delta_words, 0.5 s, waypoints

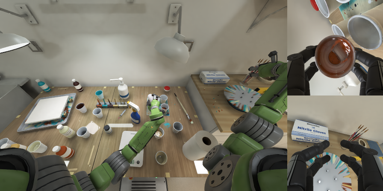R 699 333 514, 36 50 79, 88 -47 -10, 22, tips 18 -19 146, 18 19 146, -18 19 146, -18 -19 146. L 73 612 507, -2 40 92, -54 77 -34, 44, tips 18 30 146, 18 -29 146, -18 -27 146, -18 29 146. Base. Head 0 48. Camera 755, 0 74 67, 100 0 0

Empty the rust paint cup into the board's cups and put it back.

R right 0 close 1t500500500i500500500m500500500r500500500 L right 8 up 16 near 13 tipaway 18 tipleft 11 close 15t500496499i500507498m500505499r500494498 B500500500
